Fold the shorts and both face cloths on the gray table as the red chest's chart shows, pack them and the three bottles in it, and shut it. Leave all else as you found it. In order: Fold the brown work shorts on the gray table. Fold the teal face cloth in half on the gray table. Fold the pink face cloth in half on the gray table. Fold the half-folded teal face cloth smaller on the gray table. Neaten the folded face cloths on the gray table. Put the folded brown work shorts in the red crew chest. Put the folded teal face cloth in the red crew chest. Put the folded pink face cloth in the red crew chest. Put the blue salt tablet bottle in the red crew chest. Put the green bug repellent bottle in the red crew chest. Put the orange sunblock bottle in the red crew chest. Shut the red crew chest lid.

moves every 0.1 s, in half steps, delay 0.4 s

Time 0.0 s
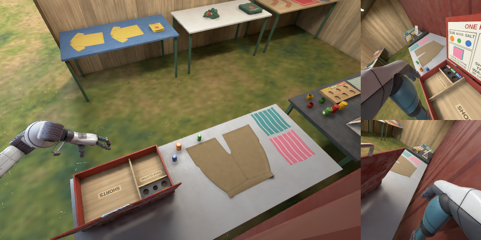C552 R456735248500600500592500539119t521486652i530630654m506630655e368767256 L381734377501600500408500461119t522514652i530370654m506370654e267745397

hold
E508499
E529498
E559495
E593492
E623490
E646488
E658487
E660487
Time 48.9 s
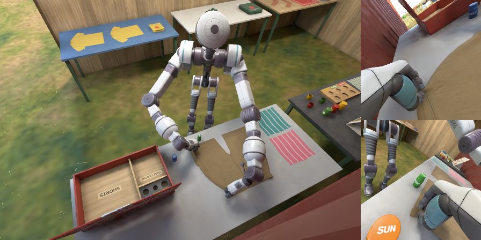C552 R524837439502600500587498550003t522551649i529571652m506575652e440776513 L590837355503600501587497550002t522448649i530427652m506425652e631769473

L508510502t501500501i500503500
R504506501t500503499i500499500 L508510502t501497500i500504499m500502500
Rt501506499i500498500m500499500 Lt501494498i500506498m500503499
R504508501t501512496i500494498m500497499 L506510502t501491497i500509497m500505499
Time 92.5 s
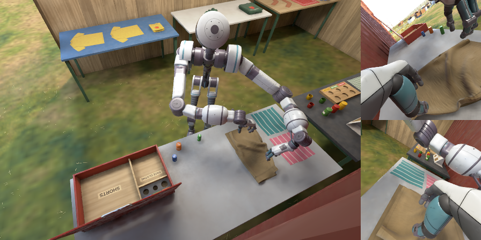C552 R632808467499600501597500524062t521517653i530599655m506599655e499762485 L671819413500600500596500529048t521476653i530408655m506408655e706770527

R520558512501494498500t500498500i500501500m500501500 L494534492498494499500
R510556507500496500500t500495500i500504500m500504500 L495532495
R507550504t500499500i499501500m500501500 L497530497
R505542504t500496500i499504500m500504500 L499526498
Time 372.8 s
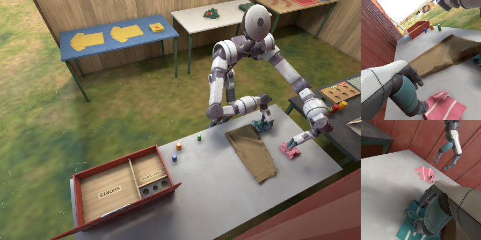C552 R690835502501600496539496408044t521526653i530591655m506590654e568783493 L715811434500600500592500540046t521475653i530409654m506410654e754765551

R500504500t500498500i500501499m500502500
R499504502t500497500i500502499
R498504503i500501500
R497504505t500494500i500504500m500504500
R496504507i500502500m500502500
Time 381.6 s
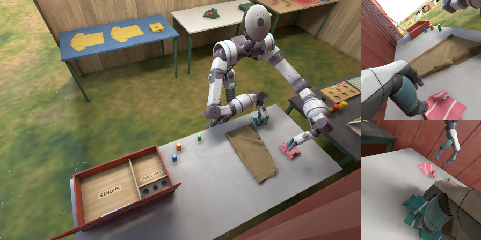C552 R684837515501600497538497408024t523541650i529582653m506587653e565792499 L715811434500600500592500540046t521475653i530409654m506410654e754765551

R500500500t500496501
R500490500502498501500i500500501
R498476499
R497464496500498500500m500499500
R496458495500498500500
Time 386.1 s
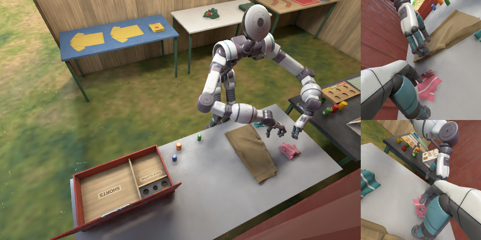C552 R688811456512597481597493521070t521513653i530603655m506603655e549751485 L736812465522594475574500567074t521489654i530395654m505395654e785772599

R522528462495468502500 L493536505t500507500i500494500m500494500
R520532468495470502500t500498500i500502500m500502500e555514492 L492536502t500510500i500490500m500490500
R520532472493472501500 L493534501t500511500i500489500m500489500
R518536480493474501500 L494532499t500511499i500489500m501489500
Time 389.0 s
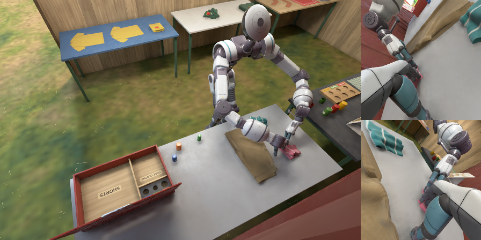C552 R701835438521596480571499570079t521509653i530608655m506608655e579765483 L733837468523594474573501568115t521510653i530374654m506374654e781783603

R501504498 L513504505
L517502507
L518502508
L517502507i500503500
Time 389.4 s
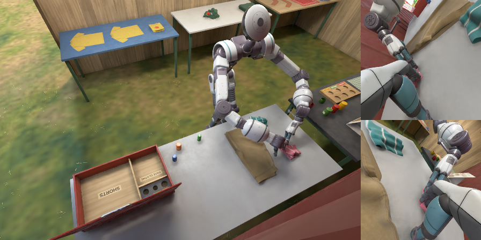C552 R701836438522596480571499570079t521509653i530608655m506608655e579765483 L733837468523594474573501568116t521510653i530373655m506374654e781783603

L518502508
L518502508
L518502508i501501500
R500506500 L517502507
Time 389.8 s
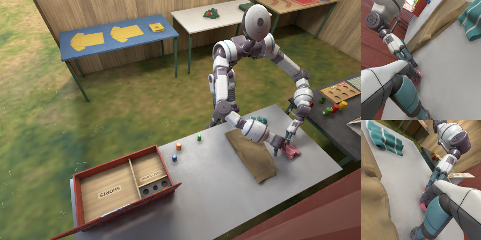C552 R701836438522596480571499570079t521509653i530608655m506608655e579765484 L736837470523594474573501568115t521510653i529374655m506374654e782782606

R500504500 L517502507i501501501
Ri501500499 L517502507
L517502507i501502501
L517502507
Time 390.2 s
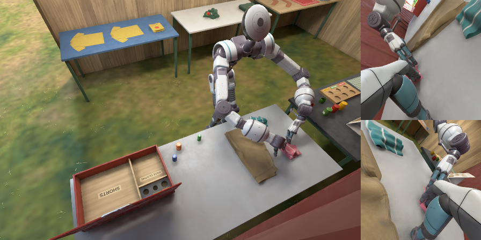C552 R701836438522596480571499570079t521509653i530608655m506608655e579765484 L739837471523594474573501568115t521510653i529375654m506374654e783781607

R501504498 L517502507
Ri500499501 L517502507
R500504500 L515502506
L511502504
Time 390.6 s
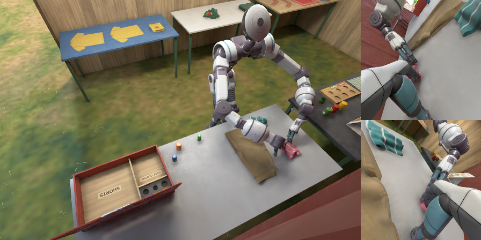C552 R701836438522596480571499570079t521509653i530608654m506608655e579765484 L742837473523594474573501568115t521510653i530374655m506374654e784780609

hold
hold
hold
R500494500 L501494498
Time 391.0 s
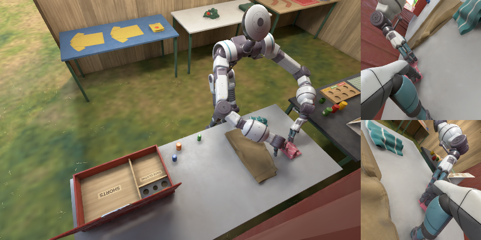C552 R701836438522596480571499570079t521508653i530608655m506608655e579766484 L745836474523594474573501568115t521510653i530374655m506374654e785779612

R500480500 L501486498
R498466499500502500500 L501476498i500501500
R494458499500504500500t500499500i500501500m500501500 L500470500502496501500t500499500
R488456500503510502500 L500466500504490505500i499499500
R486454504505516503500t500498500i500502500 L498464499507484508500t500498500i499501500m500502500
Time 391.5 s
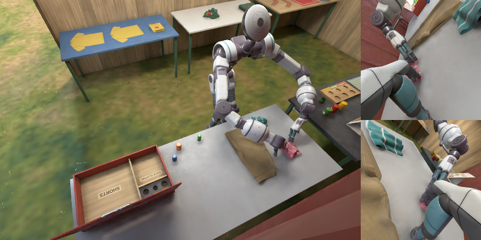C552 R701836438522596480571499570079t521508653i530608655m506608655e579765484 L745836474523594474573501568115t521510653i530375655m506374654e785779612

R482454504507522504500m500501500e464468494 L498462499508480511500t500497501m500501500
R477452503507526504500m500502500e458464493 L498460499508478511500t500493502i500505501m500503500
R472452505507528504500i500501500e454466497 L498458499508478511500t500498500i500500499
R464458507507528504500t500498500i500502500e450470499 L498458499508476514500t500498499i500503499m500505500
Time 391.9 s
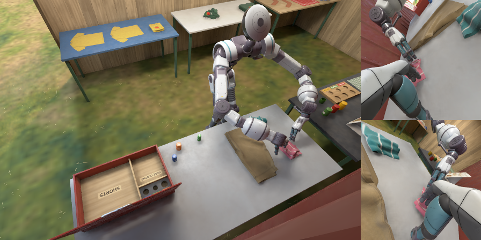C552 R699827438520596480574499567080t521508653i530608655m506608655e574761482 L745830474522595477570501572114t521509653i530375655m506374654e786777611

R459462507509528505500 L498458499508476514500t500500499
R458468506509528505500m500501500 L499464502509476512500t500496500i500503500
R459470504509528505500i500501500 L499462502509476512500t500485502i500510502m500507500
R458476506507528504500t500498500i500501500m500502500 L499462502508474514500t500498500i500504500m500503500
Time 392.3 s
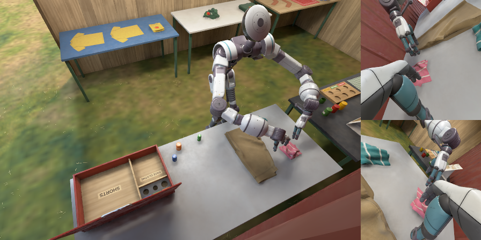C552 R695818438514597481584498554083t521507653i530609655m506610655e568756481 L745823475518597484560502580106t522504654i530379655m506377654e787776610

R459480507507526504500 L496466503507476513500t500501500i501500500m499500500
R462484506507524504500t500498500i500502500m500502500 L496470503508478511500t500497500i500502500m500501500
R466486504507522504500 L496474503508480511500t500501499i500500499m500503500
R472492505506520501500 L498480503507482508500t500500499i500502499
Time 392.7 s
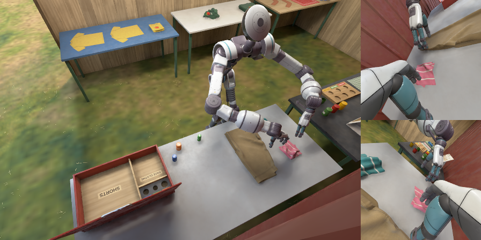C552 R685811440506599485594499534086t521505653i530611655m506611655e555749483 L744814475509599494543501590091t522496655i529386656m506384654e787774608

R483496502503514502500e482486504 L498490503504490505500t500500499i500501500
Lt500487501i500508501m500506500
R501498498 Lt500499500i500499500m500501500
L501502498t500503500i500498500m500499500
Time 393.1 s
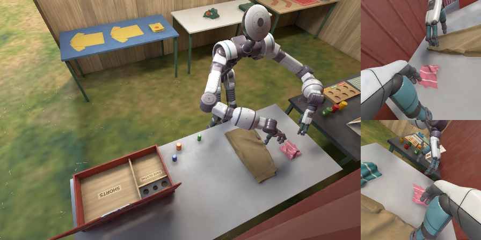C552 R677807441502599489599500517089t521503653i530613655m505613655e547746484 L743808476501600500528500596090t522496654i530387655m506385654e787773607

hold
hold
R489500499501508498500 L486498497499496502500
R478498494504516497500 L473498491499492502500
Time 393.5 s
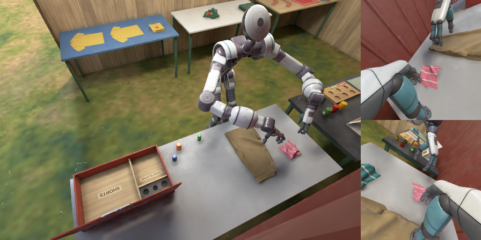C552 R676807442501599490599501513090t521503653i530613655m505613655e547745484 L743807476500600501525499597082t522492654i530390655m506389654e787773606

R469498490504522497500 L461498487499490502500e491506479
R466498490505522496500 L456498484499490502500e489506475
R465500489505524496500 L452498484499490502500
R463498488505526496500 L448496482498488503500
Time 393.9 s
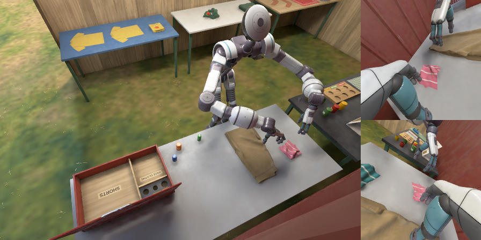C552 R676807441501600490599500511090t521503653i530613655m505613655e546745485 L742807476500600501524499597090t521497654i530387655m506387654e787773606

R458498488504528497500 L444498482500488504500
R454498488504528497500 L443498479501488503500
R452498487506528497500e457488519 L439498477499488502500
R451500486506530497500e456486521 L436500475498486503500
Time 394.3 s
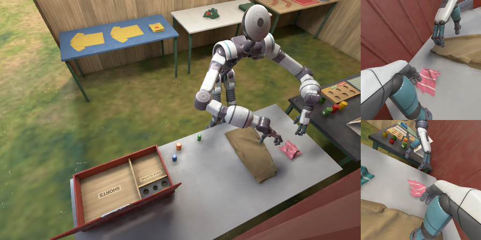C552 R669807439502600493600498495090t521503653i530613655m505613654e539744487 L734806473498600500517500599090t521497654i530387655m506387654e785775601

R449500485505530496500 L435502477498486503500
R448500487505530496500 L433502476498488503500
R445502487505532496500 L431504475499488502500
R447502488505532498500 L430506474499486502500e461516451
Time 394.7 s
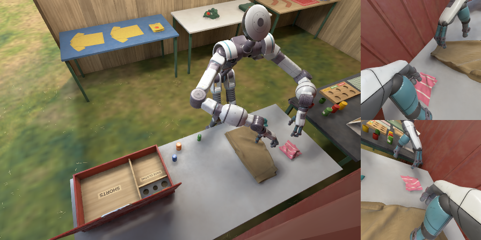C552 R660806437503600496597496475090t521503653i530613655m505613655e530743491 L722806469496600500509501600090t521497654i530387655m506387654e780778594

R446504486505530498500 L430508474499486502500e460516452
R445508487505528496500 L431512472498486503500e457518455
R447512488505528496500 L431514472498488503500
R448516491504530497500 L431516475498488503500
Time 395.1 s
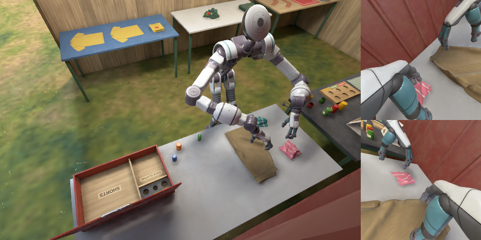C552 R648806434506600500587495452090t521503653i530613655m505613655e519741497 L706806463493600498498502600090t521497654i530387655m506387654e770784582

R454526492504528497500 L433520476499488502500
R461536496504526497500 L437524474499488502500
R471542498504526497500e486506513 L440528476499488502500
R481548501504524497500e493508508 L444534478498490503500
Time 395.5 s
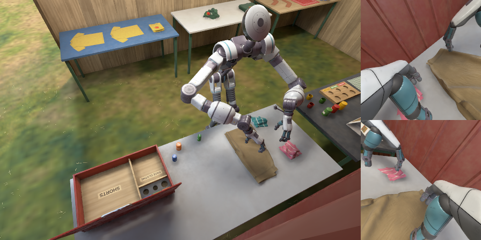C552 R637808431508600502576495435090t521503653i530613655m505613654e512741503 L692809458491599497488502599090t521497654i530387655m506387654e761788573

R492548502504522497500 L449540480498490503500
R495548504504520497500 L457542483499492502500
R498546503503512499500 L465546485
R499542502 L472546489e478516494
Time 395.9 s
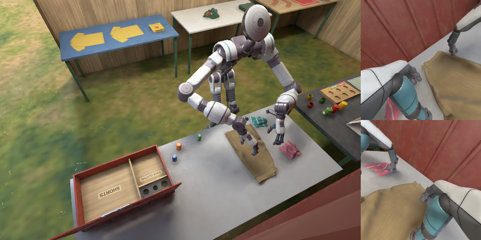C552 R630814431511599503563496423090t521503653i530613655m505613654e509742505 L681813453489599496481502598090t521497654i530387655m506387654e753791568

R500538500 L481548494e486514501
R502536501 L487546495e488516505
R502530501 L493540496e489516508
R499528502 L497536498500498500500e493514508
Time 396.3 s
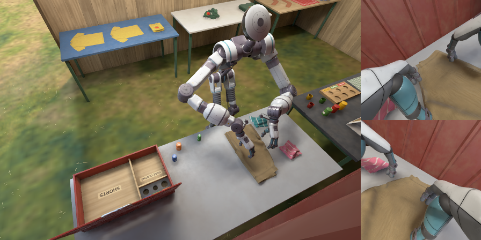C552 R629824431513599505552497415090t521503653i530613655m505613655e509745506 L671821449488599495475502597090t521497654i530387655m506387654e744796565

R498514499 L498520499
L499510502t500499500m500501500
Lt500495500i500503500m500502500
Lt500492500i500504500m500503500
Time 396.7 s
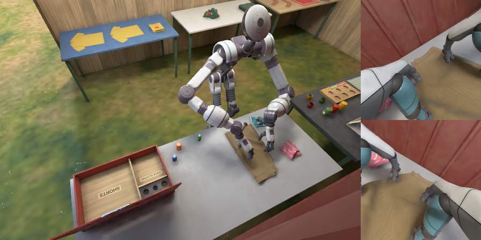C552 R629832432513599505552497415090t521503653i530613655m505613654e511749505 L668832448488599495475502597090t521497654i530387655m506387654e741800565

Li500504500m500503500
Li500503500m500503500
Lt500499500m500503500
Lm500503500
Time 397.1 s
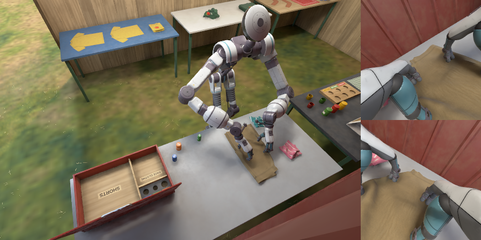C552 R629833431513599505552497415090t521503653i530613655m505613655e511749505 L668833448488599495475502597086t522495654i530389655m506388654e741800566

R500504500 L500502500t500501500
R502506501 L498506499
R502508501 L498508499m500501500
R502508501 L498508499
R500510500 L500508500t500501500
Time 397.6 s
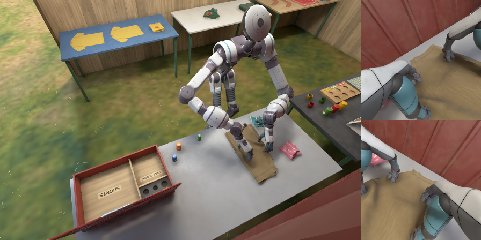C552 R629833431513599505552497415090t521503653i530613655m505613654e511749505 L668833448488599495475502597077t522490654i530392655m506392654e741800566

R502508501 L500510500
R502508501 L500510500
R502508501t501499500 L498510499
R500508500
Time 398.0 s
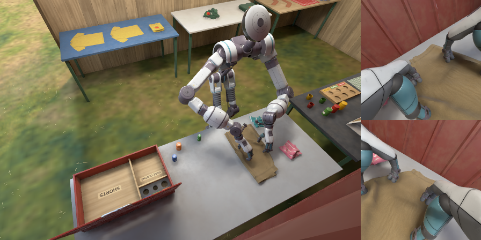C552 R629835432513599505552497415090t521503653i530613655m505613654e511750505 L668835448488599495475502597077t522490654i530392655m506393655e740801566

R500508500
hold
Rm501500500
hold
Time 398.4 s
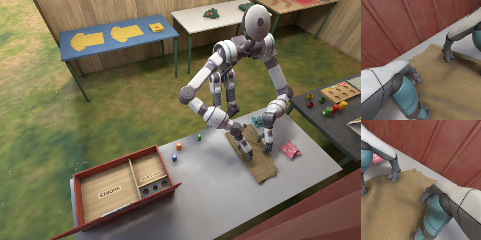C552 R629836432513599504552497415090t521503653i530613655m505613654e511750505 L668836448488599494475503597078t521491654i530392655m506393654e740801566

hold
Rt501501500i500498500m500498501 Lt500499500i500502500m500501500
Rt501505500i500497500m500498500 Lt500495500i500504500m500502500
R502508501t501514500i500491500m500495500 Lt500493500i500505500m500503500
Rt501523499i499486500m500491499 Lt500494500
Rt501527498i499483499m500488499 Lt501491500i500505500m500505500
Ri500487499m500488499 Lt501492499i500505499m500505500
R499508497t501511499 Lt501488499i500507499m500507500
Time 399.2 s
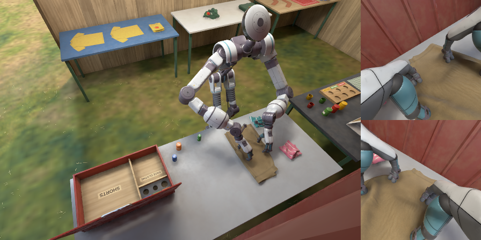C552 R629836432512599504552497415087t521504653i530611655m506612654e511750505 L668836448488599494475502597075t521490654i530395655m506393654e740801566

Rt500497500i500502500m500498500 Lt500491499m500506500
Rt499486501i500510500m500503501 Lt500495500m500506500
Rt499482501i500512500m500505501 L500510500i500502500m500505500
Rt499482501m500506501 Lt499500500m500505500
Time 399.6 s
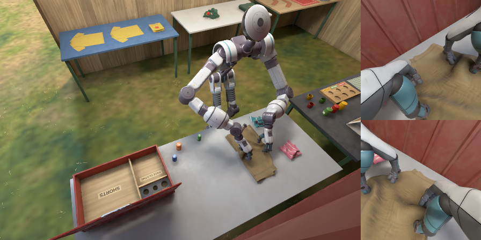C552 R630836432513599505553497415046t522530652i530592654m506600653e511750505 L668836448488599494475502597061t522481653i530402654m506398654e740801566

Rt499485500m500505501
Rt499489500 L501508498t499501500
Rt500492500i500501501m499503501
L501510498
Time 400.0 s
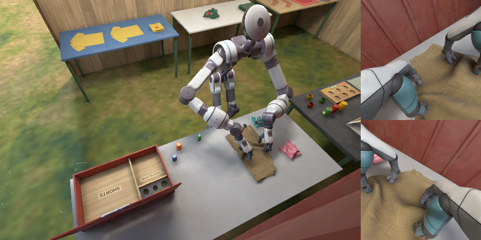C552 R630836432513599504552497415068t522515653i530603654m506604654e511750505 L668836448488599494475503597053t522477653i530405654m506402654e740801566

Rt500498500 L500510500
R500510500t500504501i500497500m500498501 Lt500501501i500499501
Rt500506500m500497500 Lt500503501i500498501m500500501
Rt500506500 Lt500505500i500496500m500497500
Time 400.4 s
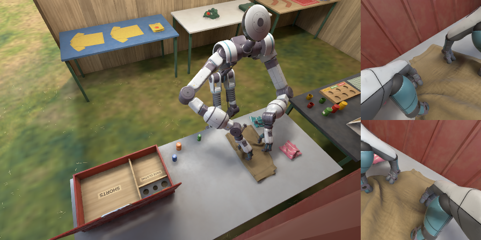C552 R630836432513599504552497415079t521506653i530605655m506606654e511750505 L668836448488599494475503597053t522478653i530406654m506404654e740801566

Lt500506500i500496500m500496501
R498508499t500503500i500498500m500499500 Lt499506500
Rt501512500i500492500m500496500 L501508498t499505500i500498500m499496501
Rt501520499i500487499m500493500 Lt499505500
R501510498t501519499i500488499m500492500 L501510498m499496501
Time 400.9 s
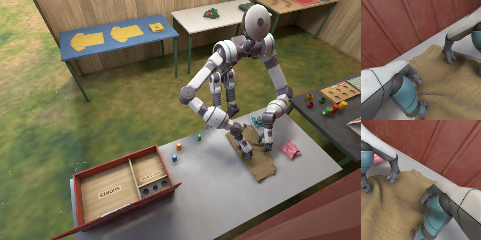C552 R630836432513599504553497415074t521509653i530603655m506604654e511750505 L668836448488599494475503597058t522480653i530402654m506403654e740801566

Rt500515499i500491499m500491500 Lt500499500i500501500m500499501
Rt500506500m500492500 Lt500493500i500504500m500501500
Rt499501500m500493500 Lt501488499i500507499m500503500
Rm500494500 Lt501484498i500508499m500504499
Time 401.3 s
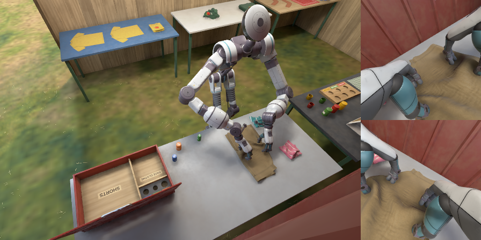C552 R630836432513599504553497415051t522524653i530591654m506599654e511750505 L668836448488599494475503597063t521484653i530401655m506401654e740801566

Rm500496500 Lt501481497i500510498m500507499
Rt499497500i500504500m500500501 Lt500487498i500508499
Rt499493501i500508501m500504501 Lt500495500i500504500m500506501
Rt499491501i500510501m500506501 Lt499501501i500500501
